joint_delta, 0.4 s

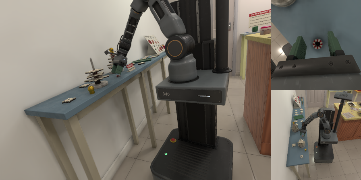R joints 97 17 121 -128 -46 -115, 118 -415 899, 55 -20 -81, -35 -94 0, 55. Torso joints 424. Base. Camera 752 226 1042, -74 -60 -32, -57 80 -20

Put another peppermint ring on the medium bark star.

R499522503516516476488 B500500500
